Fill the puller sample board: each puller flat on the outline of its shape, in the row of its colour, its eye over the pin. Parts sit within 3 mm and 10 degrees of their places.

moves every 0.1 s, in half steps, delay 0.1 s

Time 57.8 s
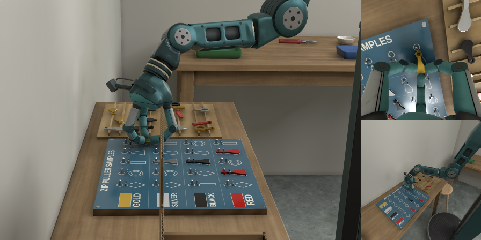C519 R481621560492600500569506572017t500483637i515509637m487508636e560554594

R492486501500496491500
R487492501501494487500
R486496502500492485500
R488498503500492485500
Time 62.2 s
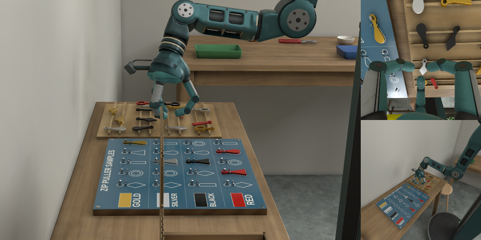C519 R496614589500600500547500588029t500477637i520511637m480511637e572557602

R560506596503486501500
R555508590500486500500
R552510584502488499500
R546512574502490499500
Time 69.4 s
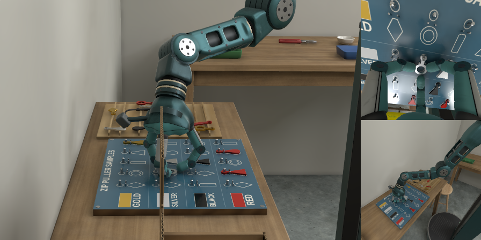C519 R495623520503600500528499596027t500478637i519511637m481511637e549547576

hold
R500492500
R499484503500498500500
R492476517499488503500
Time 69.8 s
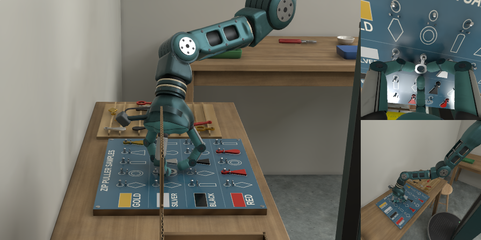C519 R495621520503600500528499596028t500478637i519511637m480511637e549547577

R484472533500476504500
R477474552499462507500
R469480564500450509500
R463486575500440509500
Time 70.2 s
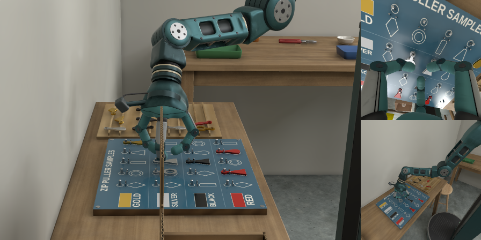C519 R490616531497600499502501600028t500478637i519511637m480511637e548548582

R458490584502432510500
R456494589502426510500
R458498593505422511500
R457496597507420512500
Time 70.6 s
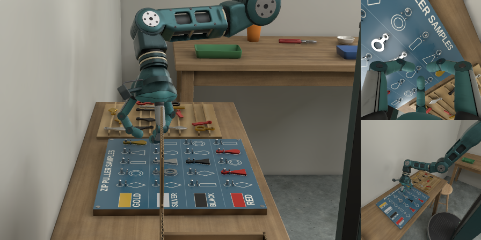C519 R481614550490599497450497586028t500478637i519511637m480511637e540545587

R459496601511418510500
R460496603515418509500
R463498604517418508500
R467498604517418508500
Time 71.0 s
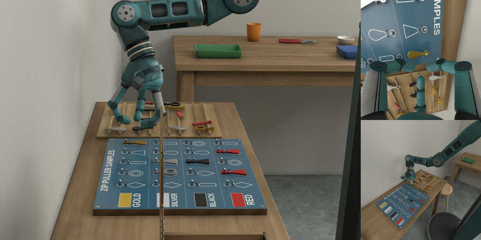C519 R473613572484599497410486542028t500478637i519511637m480511637e529539592

R473498603518420507500
R480498603522420506500
R489500603521418502500
R495502603519420498500
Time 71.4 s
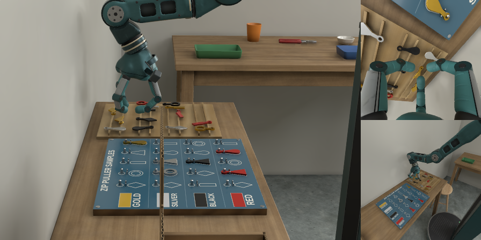C519 R468613594482598499403482481028t500478637i519511637m480511637e526537597

R501504602519422494500
R505504601515424489500
R510504598511428486500
R512508591510436487500
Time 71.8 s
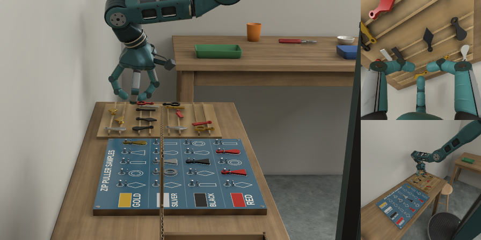C519 R470614616490599499427492432028t500478637i519511637m480511637e527538603

R513512584508444488500
R511514574504452489500
R510514559503462492500
R509512540502476495500
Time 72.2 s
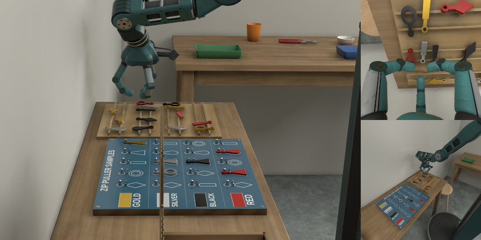C519 R473617632498600500456499410028t500478637i519511637m480511637e528539608

R504510524501486497500
R500506511
R501502502
hold
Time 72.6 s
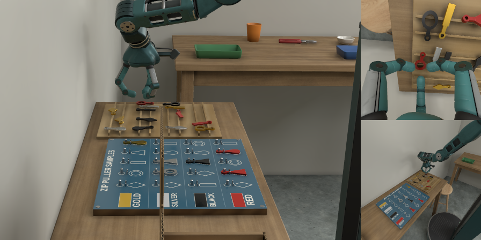C519 R474618635500600500461500408028t500478637i519511637m480511637e528539610

hold
hold
R501508502
R499514503
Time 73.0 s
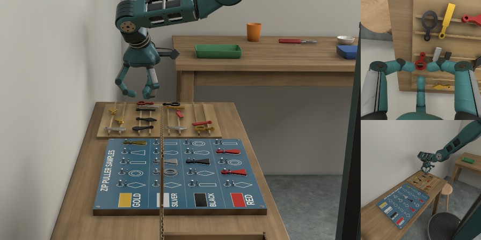C519 R474619635500600500461500408028t500478637i519511637m480511637e528539610

R499518503
R498518501
R500514500
R500510500
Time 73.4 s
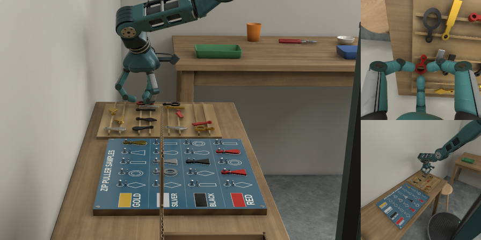C519 R474622636500600500461500408028t500478637i519511637m480511637e526536610

hold
hold
hold
Rt500506500i496497500m505497500
hold
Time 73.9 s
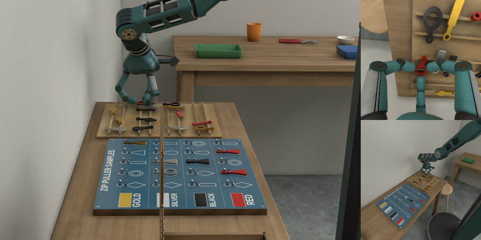C519 R473623636500600500461500408026t500479637i518511637m481511637e525536610

Rt500505500i495497500m505497500
Rt500500499i499499499m502499499
Rt500501498i497498497m504498497
hold
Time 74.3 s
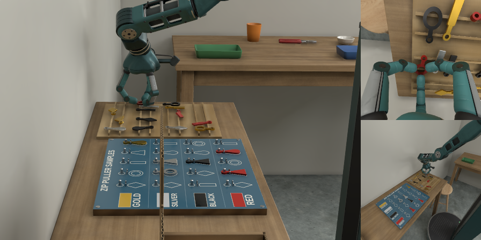C519 R474623636500600500461500408022t500482637i517510637m483510637e525536610

R500498500
R500490500
R497478488501506502500
R493468470502516504500
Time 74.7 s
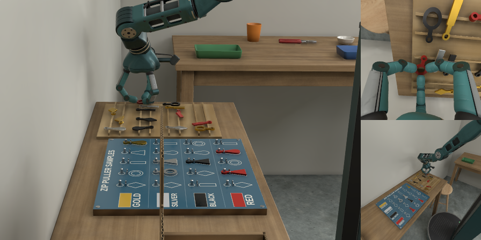C519 R473621635499600500460500409022t500482636i517510637m483510637e527537609

R491468449501528506500
R486474432500538511500
R484482418502550514500
R483486407500560515500
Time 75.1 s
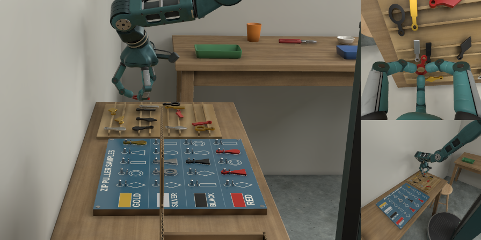C519 R470615621491600503436497423022t500482636i517510637m483510637e527538603

R485490402496566517500
R488494398492572517500
R494496396489576514500
R501496397484578509500
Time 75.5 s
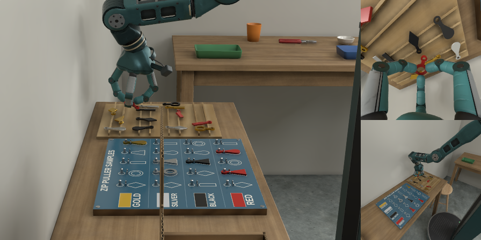C519 R468613599482598506407485466022t500482636i517510637m483510637e525536596

R513498400483580505500
R526502405481582502500
R541504410479582498500
R557504416479580496500
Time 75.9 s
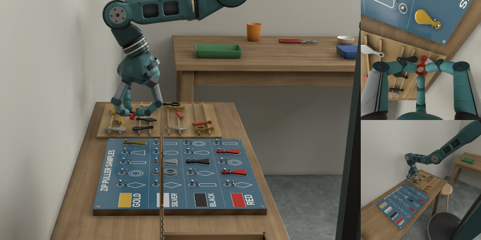C519 R473613578483598505405483527022t500482636i517510637m483510637e529539592

R572504420478580494500
R582504423480582494500
R588504427483582492500
R595504428484582489500
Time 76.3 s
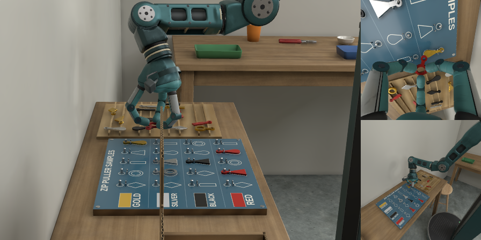C519 R490614561490599500437493577022t500482636i517510637m483510637e548550592

R598504431489580490500
R599504432493578490500
R595504439496572491500
R592506442497566493500
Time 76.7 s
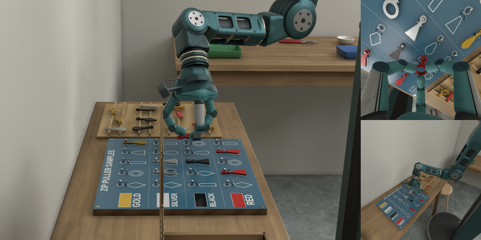C519 R511615546497600499489500599022t500482636i517510637m483510637e570556595

R582510449499556494500
R570512456500544496500
R553512466499532498500
R534512478499520498500
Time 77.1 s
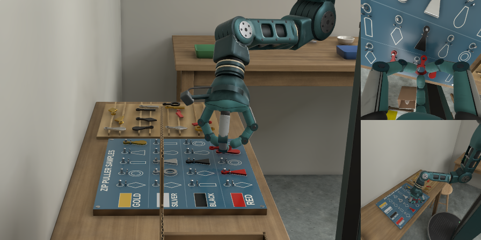C519 R527617537499600500523500597022t500481636i517510637m483510637e579557599

R519508489499510498500
hold
hold
R500500500
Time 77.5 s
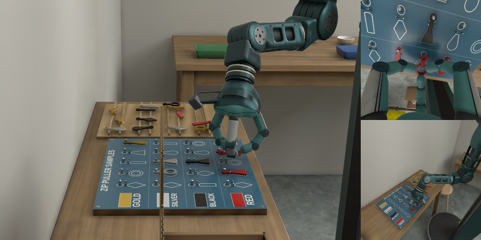C519 R529618535500600500527500596022t500481636i517510637m483510637e580557600

hold
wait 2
R500508500500502500500
R500516500500504500500
R500518500500504500500
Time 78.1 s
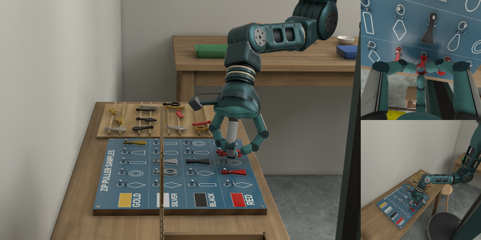C519 R529620535500600500528500596022t500481636i517510637m483510637e580557600

R500518500
R502514499
R502510499
R500504500
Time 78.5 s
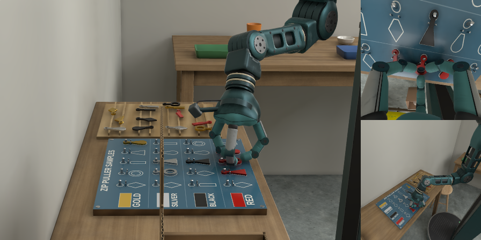C519 R529623535500600500529500596022t500481636i517510637m483510637e580557600

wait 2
Rt500501500i498499499m502499499
Rt500500499i499500500m501500500
Rt500499500i501501500m499501500
Rt500498500i502501500m498501500
Rt500497500i502501500m497502500
Rm498501500
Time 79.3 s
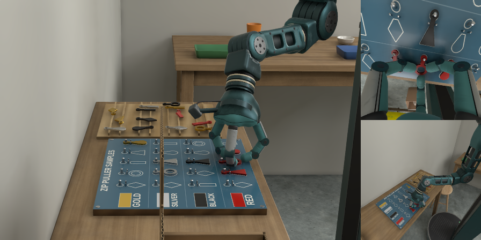C519 R529623535500600500529500596025t500479636i518511637m482511637e580557600

hold
hold
R500496500
R500488500
R495480502500494500500
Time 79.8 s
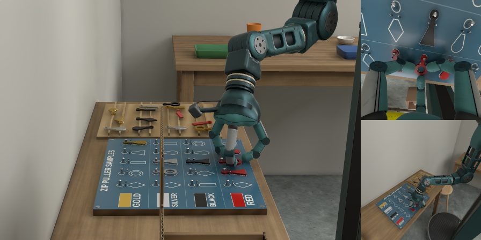C519 R529621535500600500529500596027t500478636i519511637m481511637e580557600

R484470503500482500500
R471470504502468499500
R463476505504454498500
R456484509505444496500
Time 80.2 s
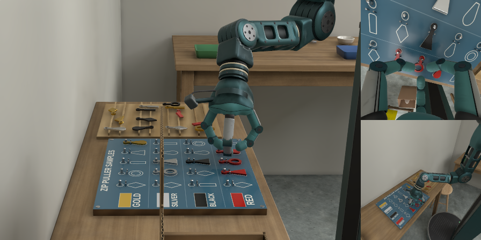C519 R524616536500600501507499600027t500478636i519511637m481511637e575557596

R448490510507434495500
R444494512506426493500
R440496513506422493500
R439496516504420494500
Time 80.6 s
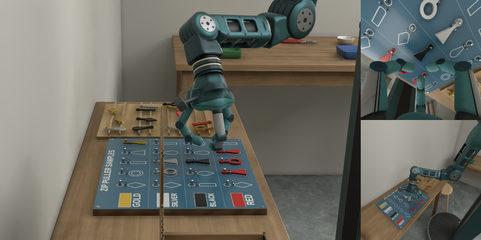C519 R512615539503600506455496589027t500478636i519511637m481511637e558553587

R438496518503418492500
R437498521501418493500
R439500525499418494500
R445500529498416495500
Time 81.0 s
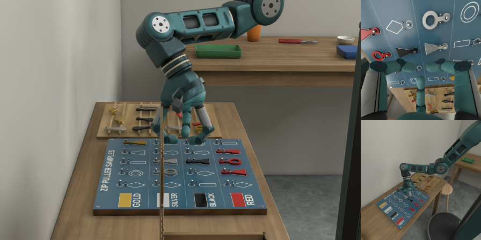C519 R499614544503600508412499547027t500478636i519511637m481511637e538542578

R450500531497416497500
R456502539496418500500
R461502546494418501500
R463502551494418501500
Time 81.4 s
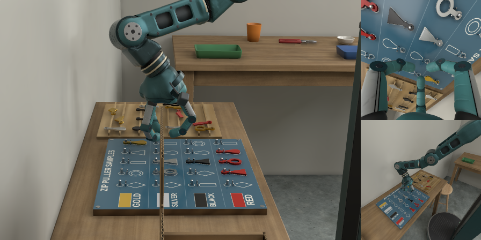C519 R489615552500600506401500488027t500478636i519511637m481511637e525530574

R463502555491416500500
R466502556491418500500
R465502555494418501500
R464502553496418502500
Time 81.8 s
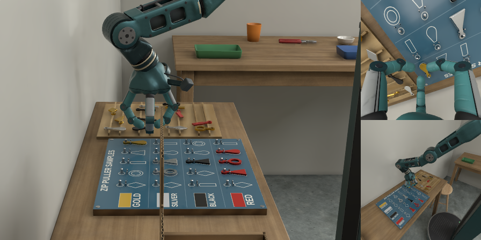C519 R481615564499600498426498432027t500478636i519511637m481511637e524531577

R464500547497416503500
R465500544499418503500
R464502542503420501500
R466504537503422503500
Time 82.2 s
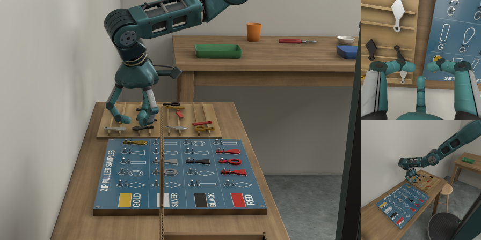C519 R473615574500600497479497402027t500478636i519511637m481511637e527535581

R466504532503428503500
R471508528503438501500
R476512524503448501500
R484514518503462501500
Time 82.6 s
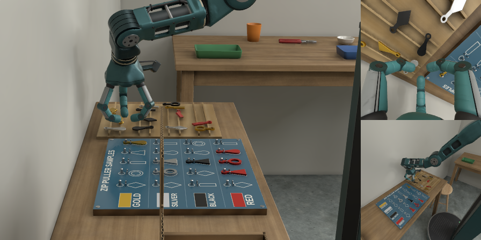C519 R466617580501600499526499403027t500478636i519511637m481511637e530538584

R489510509501478502500
R493506505501488502500
hold
hold
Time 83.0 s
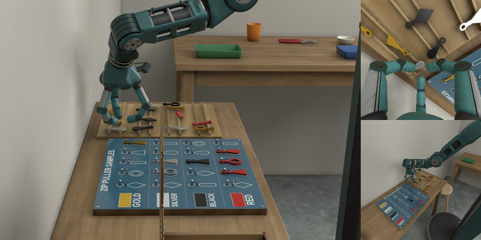C519 R465618582500600500537500407027t500478636i519511637m481511637e531539585

hold
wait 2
R500508500t500502500i498499499m502499499
R500516500500502500500t500504498i495497497m505497497
R497518499t500501500i498499499m502499499
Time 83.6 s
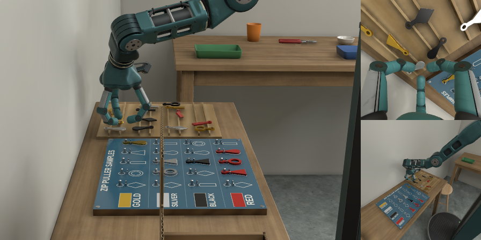C519 R465619582500600500537500407025t500479636i518510636m482511636e530538585

R497518499t500500501i500500501m500500501
R500514500
R500510500
R500504500
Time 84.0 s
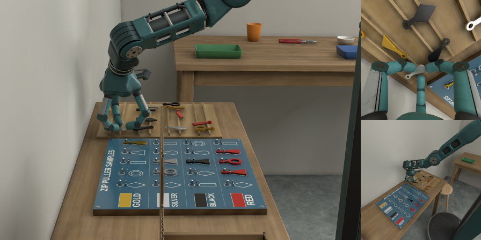C519 R465623582500600500536500407023t500480637i517510636m483510637e527536584

hold
hold
Rt500505500i496497500m505497500
hold
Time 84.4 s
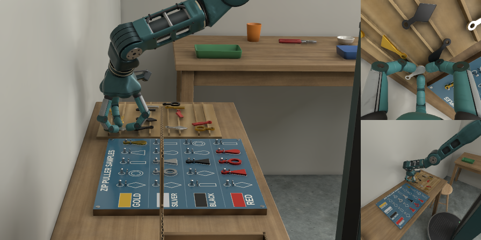C519 R465623582500600500536500407021t500481637i516509637m484509637e527536584

Rt500505500i495497500m505497500
Rt500500499i499499499m502499498
R500502500t500502497i497498497m504498496
hold
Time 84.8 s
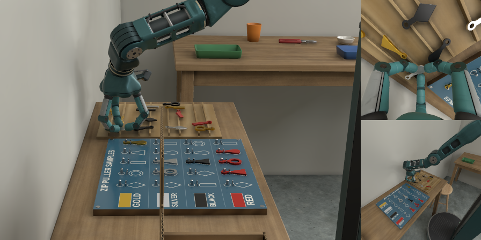C519 R465623582500600500536500407017t500483637i514508637m486508637e527536584

R500496500t500502499m503498498
R500488500
R507480490
R522472475498498501500
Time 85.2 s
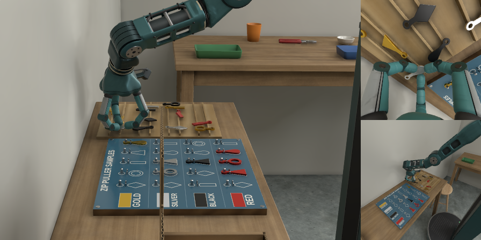C519 R465621581500600500536500407017t500483637i514508636m486508637e529538584

R539472459499496498500
R553476446
R559484435500496496500
R565490430499494494500
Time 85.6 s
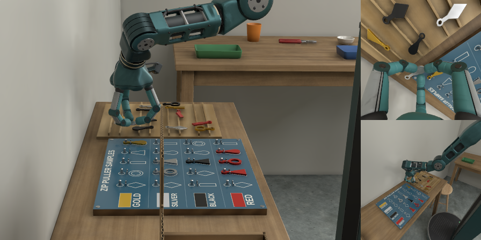C519 R475616570501600500539500408017t500483637i514508636m486508637e540544582

R566496427499494494500
R566500427499494494500
R561504434499496494500i498499499m503498498
R553508442499496494500
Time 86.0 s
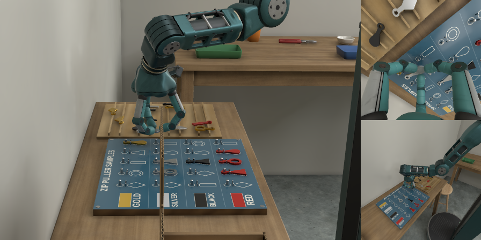C519 R489615555505600500542498409017t500483637i514508636m486508637e547546577

R542514456499496494500
R527516471499498494500
R513512485
R504504494
